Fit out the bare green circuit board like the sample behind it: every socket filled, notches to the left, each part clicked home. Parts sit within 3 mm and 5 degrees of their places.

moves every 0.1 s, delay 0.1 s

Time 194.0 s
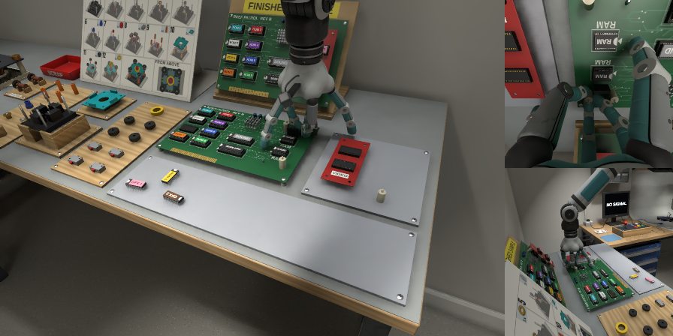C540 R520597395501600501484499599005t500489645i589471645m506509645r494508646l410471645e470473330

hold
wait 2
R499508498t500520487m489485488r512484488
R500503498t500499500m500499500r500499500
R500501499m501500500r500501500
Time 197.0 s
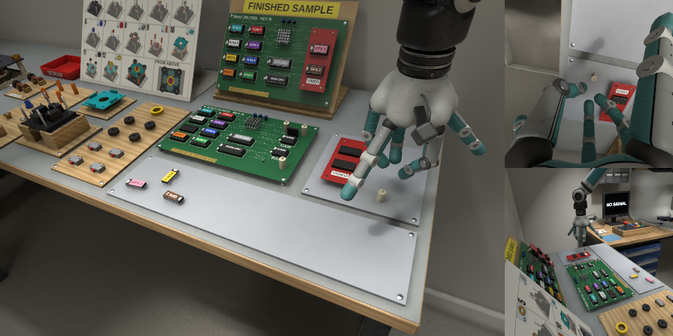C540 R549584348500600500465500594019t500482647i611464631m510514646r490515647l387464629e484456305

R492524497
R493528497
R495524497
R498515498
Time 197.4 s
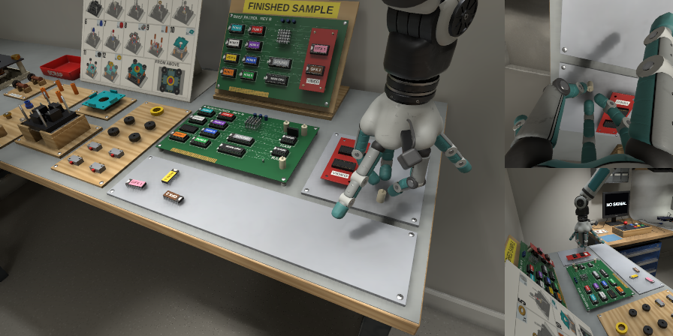C540 R546593347499600499464500593019t500482647i611464631m510514647r490515647l387464629e485460307

R499507499
hold
hold
hold
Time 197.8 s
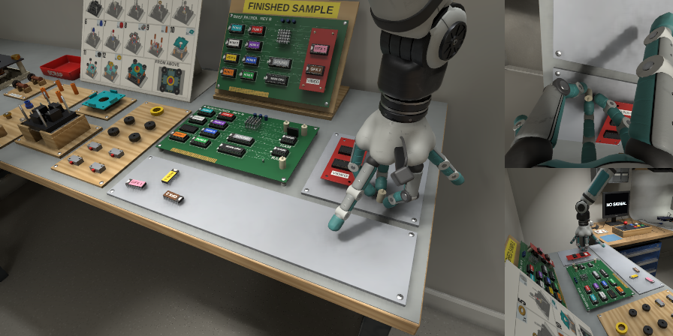C540 R545598347500600500464500593019t500482647i611464631m510514647r490515647l387464629e486462307

hold
Rt500504500i502499498m498497500r502497500
Rt500505500m497496500r503496500
Rt500505500m497496500r503496500
Rt500506500m497496500r503495500
Rt500506500m497496500r503495500
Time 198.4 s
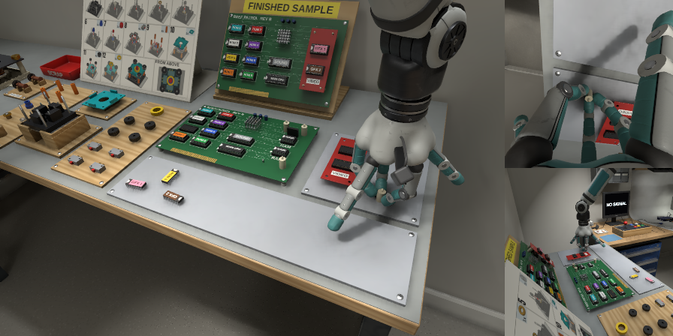C540 R545598347500600500464500593010t500487647i612463630m508511647r492511647l387464629e486462307

Rt500502499m499498499r501498499
Rt500506495i499500501m496495496r504495496l502500502
Rt500510492i496502504m494492493r506492493l505501505
R500494499t500512493i493503506m494492494l506502505
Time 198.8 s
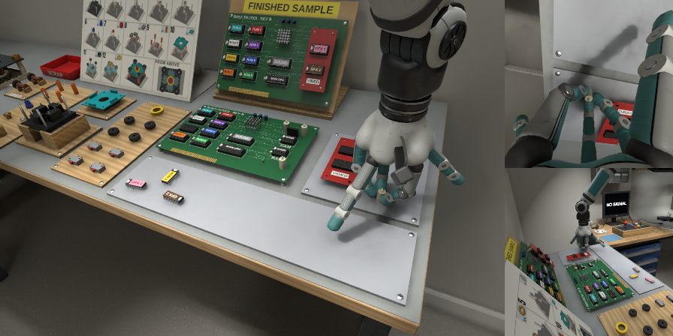C540 R545598347499600500464500593008t500488647i611464631m507510647r493510647l389464631e486462307

R500484499i492503506l506502505
R492476503t500511494i493502505l506502505
R479472510i494502504l506502505
R465477518i493502504l506502505
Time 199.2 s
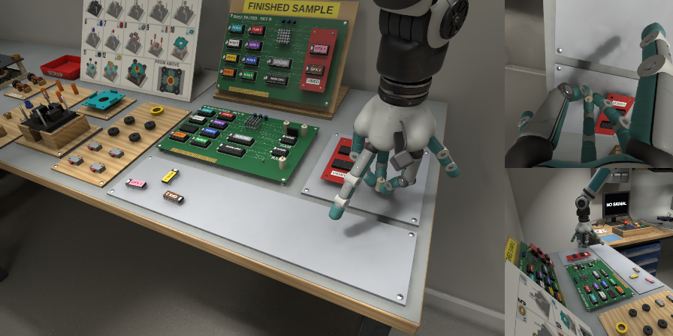C540 R541589349500600500464500593007t500489646i602467638m507510646r493510646l396466637e482455307

R454488524
R449496526i493502504
R448499527i494502503
R448499527501500500500
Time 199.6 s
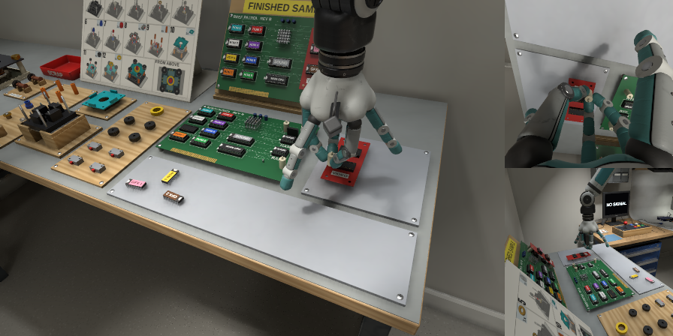C540 R521586361500600499464501593007t500489646i594470642m507510646r493510646l400468640e471448313

R448500526i495502503r506493495
R453502523
R461507519
R474512512
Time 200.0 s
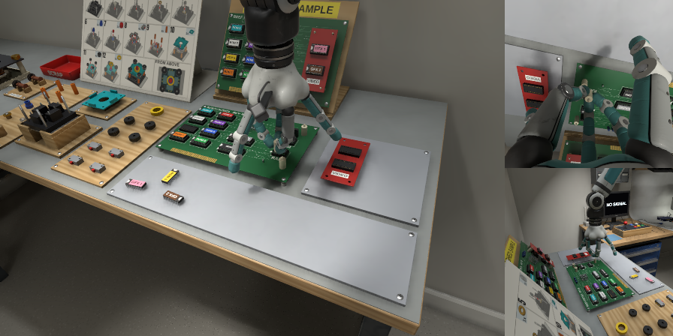C540 R501588372500600500464500593007t500489646i590471645m507510646r493510646l400468640e462446320

R488515505
R498512501
hold
hold
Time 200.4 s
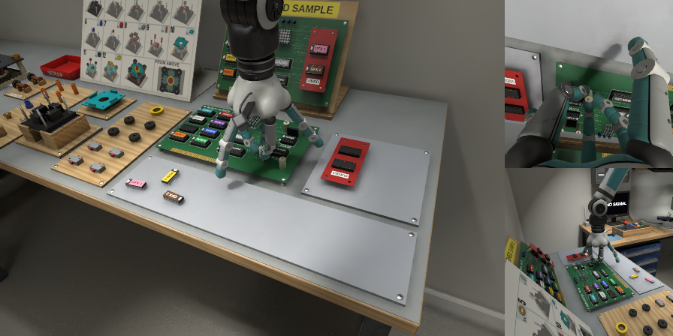C540 R498593374500600500464500593007t500489646i589471645m507510646r493510646l400468640e461449323

hold
hold
hold
R500501498
R500503498
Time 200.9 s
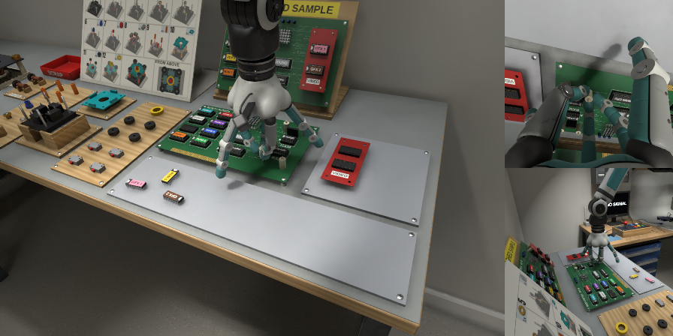C540 R498593374500600500464500593007t500489646i589471645m507510646r493510646l400468640e462449323

R500505498
R501505499
R500504499
R500502499
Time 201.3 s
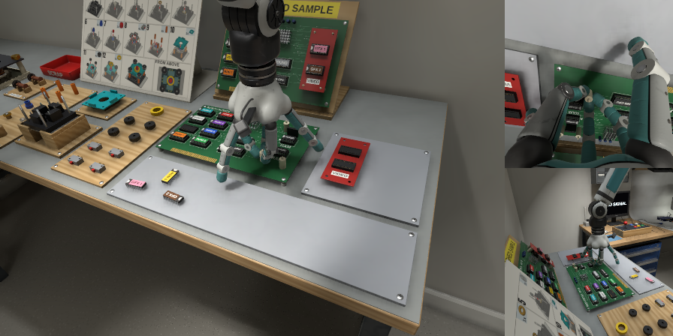C540 R498595374500600500464500593007t500489646i589471645m507510646r493510646l400468640e462451324

R500501499
hold
hold
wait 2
Rt500520487i503499498m490485489r512486489l498499498
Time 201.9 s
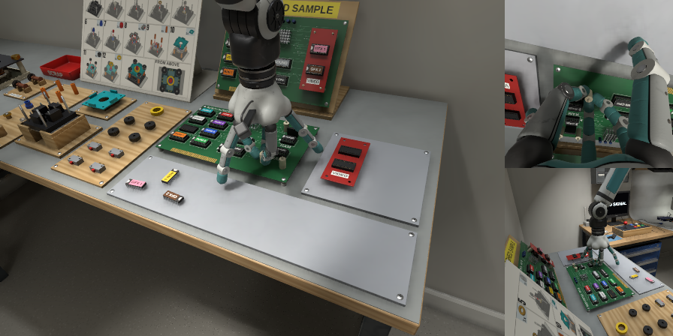C540 R498596374500600500464500593007t500489646i589471645m507510646r493510646l400468640e462451324

R500500498t500531475i504498498m483476479r518477479
R500501498t500535467i502499499m480472472r521473472l498499499
Rt500535468i499500500l498499499
R500501498t500534469i498501501
R500503499i498501501
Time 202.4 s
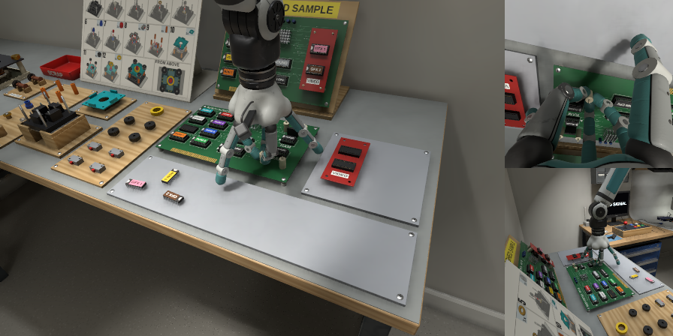C540 R498596374500600500464500593006t500491645i591471644m507509646r494510646l400467640e462452324

R500505498t500533470
R499508498
R499511498
R499513497
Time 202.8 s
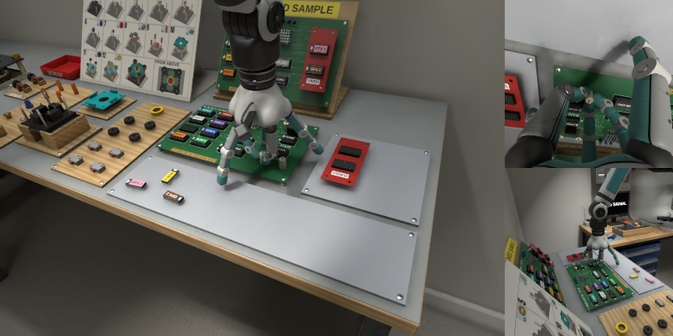C540 R498597374500600501464499593005t500490645i590471645m507509646r495510646l401467641e463452324

R499513497
Rt500534469i499500500r518473473l499500499
hold
hold
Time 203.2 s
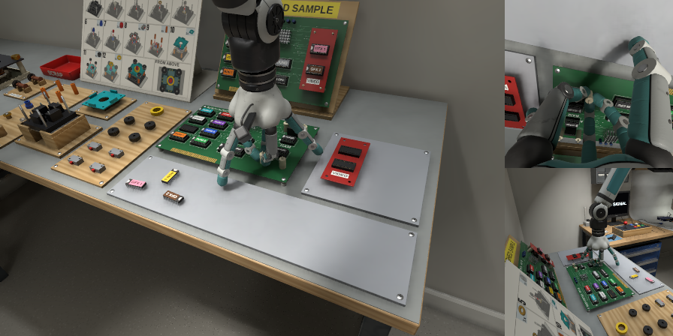C540 R498597374500600501464499593005t500490645i589471645m507509645r494509645l402468641e463452324

hold
R499508498t500519487m489485489r510485489l498499499
R500503498t500500501m500499500r500499500l499500499
R500501498t500499500m501500500r500501500
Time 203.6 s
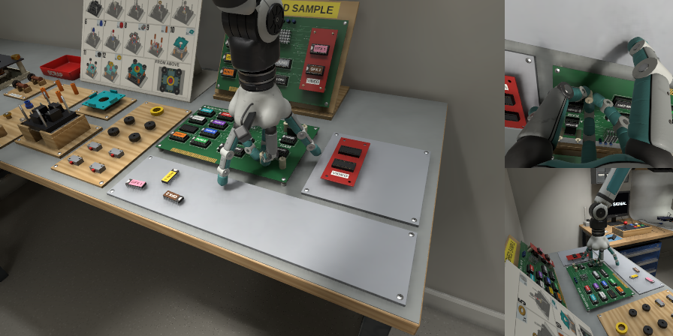C540 R498597374500600501464500593007t500489646i589471645m507509646r494509645l404468642e463452324

R500501498
R500500498m500500499r500500499l502500501
R500498498t500500499i502500499m500501499r499501499l501500501
R500489498t500495500i504499498m502505500r497504500l499500500
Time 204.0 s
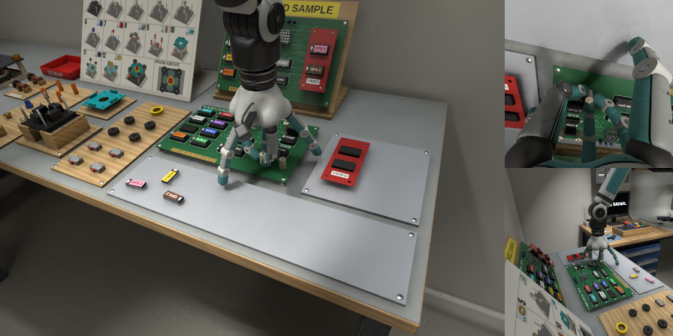C540 R498597374500600500464500593011t500487646i589471645m509511646r493511645l405469643e463452324

R498478498500499500500t500492500i514495493m504507500r495506501l490497493
R488468497500493500500t500493501i514495492r495506501
R474466496500486500500i513496491m502503501r497503501l488496491
R457477495500477500500i509497492
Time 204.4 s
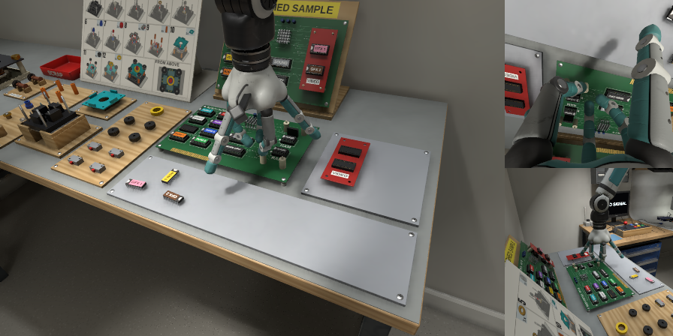C540 R492585373500600500455500589025t500480646i603467638m512517646r488517646l397466638e457442320

R445492493500470500500i511497491l494498495
R443499492500468500500i510497491l496499497
R446500493500470501500i507498494l496499497
R453501493499476501500l496499496
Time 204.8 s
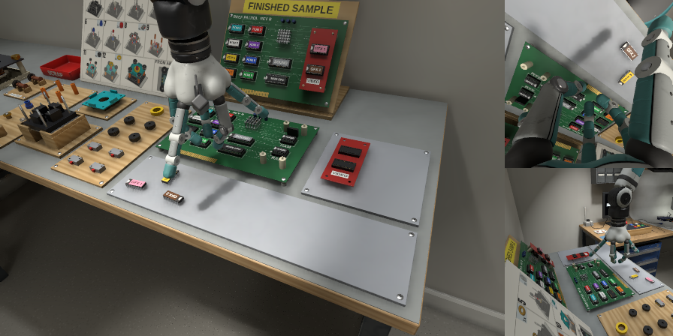C540 R468583371500600500420500560026t500479646i610465632m512517647r488517646l391464632e445435320

R461501494500482500500i503499497l497499497
R471502496500490500500l496499496
R481503497500497501500l496499496
R491502498i502499498
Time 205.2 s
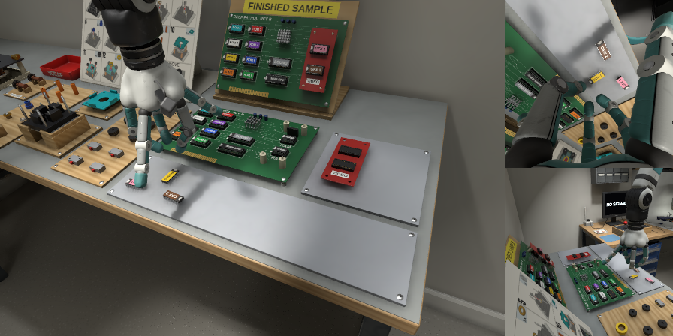C540 R455584370500600500411500545026t500479646i611464631m512517647r488517646l390464632e438434321

R497500498
R499499498500500500500i502499498
hold
hold
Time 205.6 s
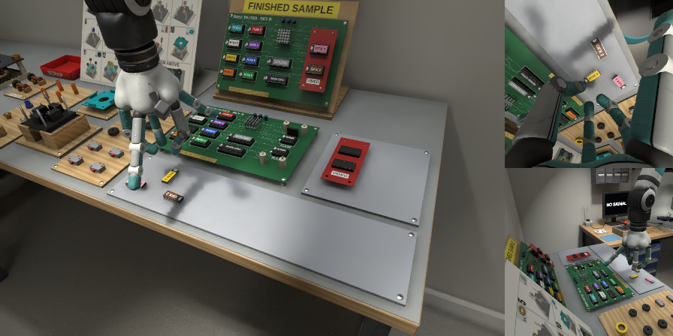C540 R454585370500600500411500545026t500479646i613463629m512517647r488517646l390465632e438434321

hold
R500507496
R498516494
R497525493
R497529494
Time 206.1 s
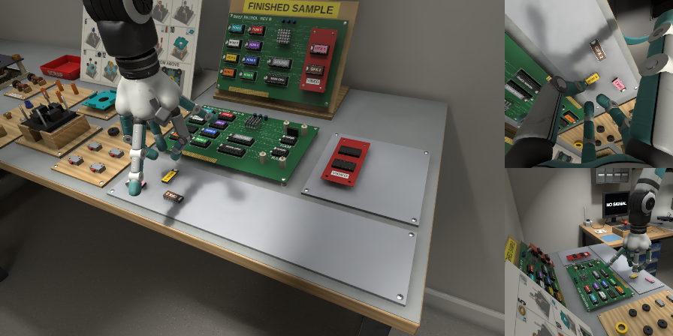C540 R454588369500600500411500545026t500479646i613463629m512517647r488517646l390465632e438436323

R498524495
R499516497
R500507498
hold
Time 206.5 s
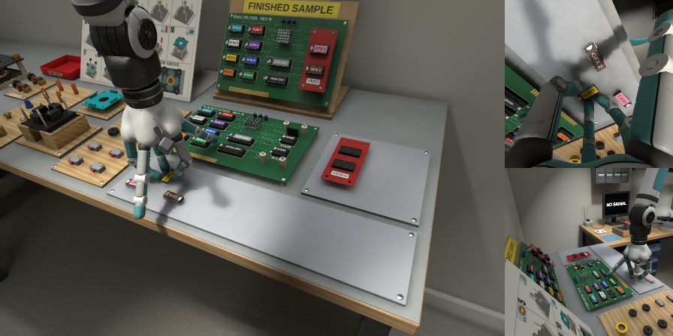C540 R453599368500600499411500545025t500479646i613463629m512516646r488517646l390465632e440443329

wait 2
Rm501501500
hold
Rr499500501
Rt500499501
Rt500501501m499500501r500499501l497499497
Rt500504500m497497500r502496500
Rt500505500m497496500r503496500
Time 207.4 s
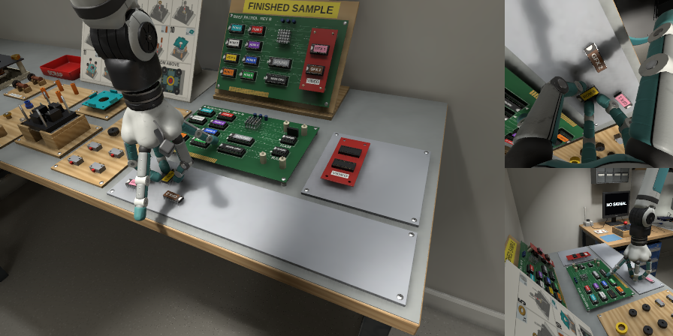C540 R453599368500600500411500545023t500481647i613463629m512517647r489516647l390464632e440443328

Rt500505500m497495500r503495500
Rt500505500m497496500r503496500
Rt500500499m497496500r500499500
Rt500503498i499500501m499498498r502498498l498499498
Rt500507496i497501503m497496497r503495497l500499500
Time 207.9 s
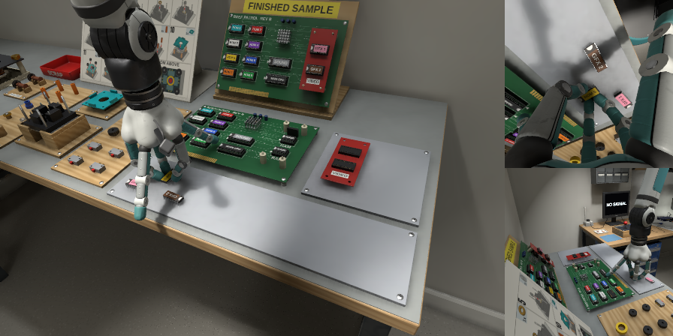C540 R453599368500600500411500545016t500483647i613463629m509513647r491513647l390464632e440443328

R501499499t500511495i493502506m497495496r505494496l504501503
R500489499t500509495i492502507r504494496l506502505
R500478501500498500500i493502505m497494496r503493496l506502505
R501470510501487500500t500508496i494502505l506502505
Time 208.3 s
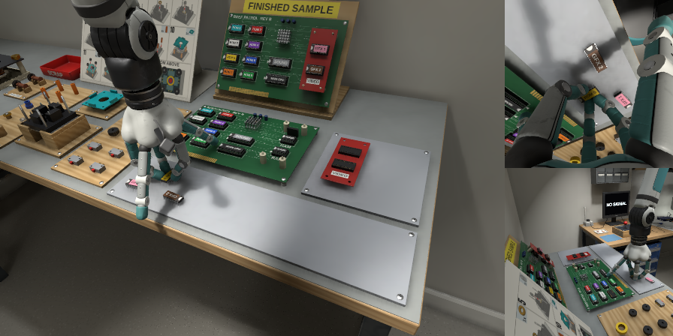C540 R453596368500600500411500545013t500486646i606465635m508513646r492512646l394465635e439440326

R501470520500475500500i494502505l506502505
R502481531500462500500i494502504m497494497l504501503
R503493539500453500500i497501502
R503499542500450500500i498501501m498494497
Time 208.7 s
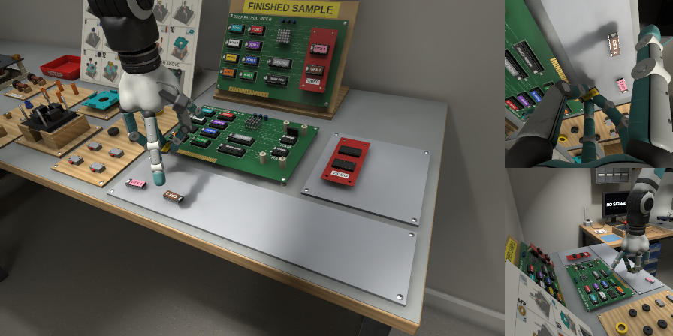C540 R454586379500600500400500502013t500485646i599468640m508512646r492512646l400467640e438439326

R502499542500450500500i497501502
R502499540500451500500
R502500537501454500500
R502504531501461500500
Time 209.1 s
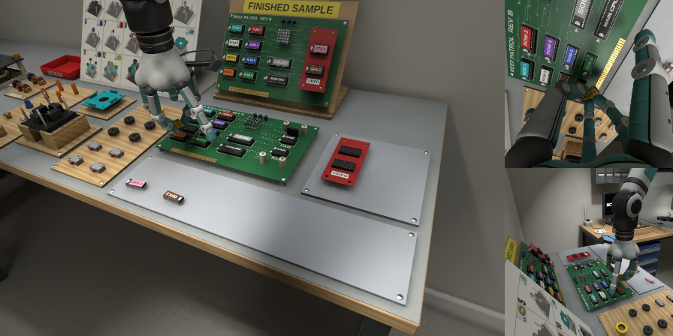C540 R456586397500600499425500434013t500485646i596469642m508512646r492512646l400467640e438448333

R502509524501470500500
R501514513500483500500
R500516504501494500500
R500510499501499500500
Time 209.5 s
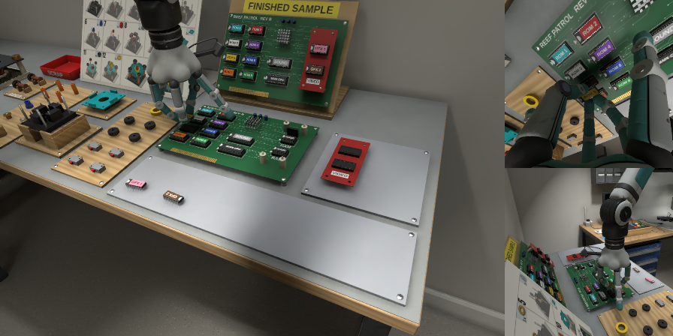C540 R456592406500600499454499411013t500485646i596469643m508512646r492512646l400467640e438456338

hold
hold
hold
R500499499t500509495r502493496
hold
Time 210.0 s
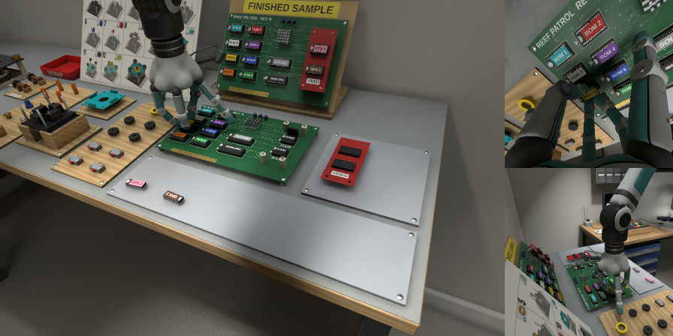C540 R456593406500600500455500411013t500485646i596469643m508512646r492512646l400467640e438456338

hold
R500500498
R501502498
R501503498
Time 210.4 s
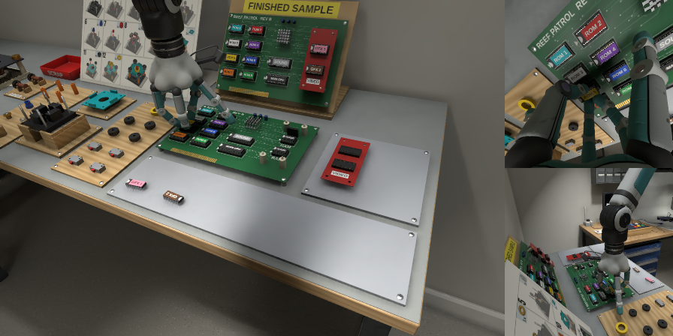C540 R457594406500600500454500411013t500485646i596469643m508512646r492512646l400467640e439457338

R500503499
R499502499
R500501499500499500500m499494497r501493497
hold
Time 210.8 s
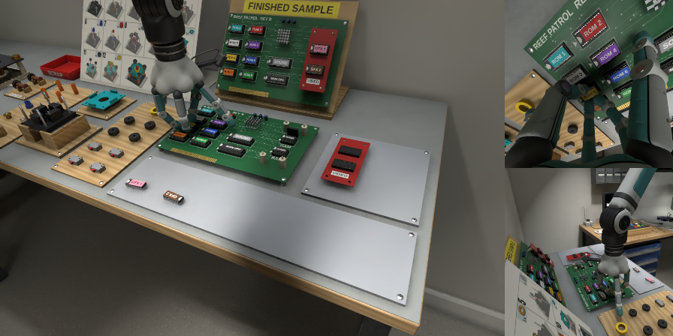C540 R457595406500600500455500411013t500485646i596469643m508512646r492512646l400467640e439458339

hold
hold
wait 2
R499499498
hold
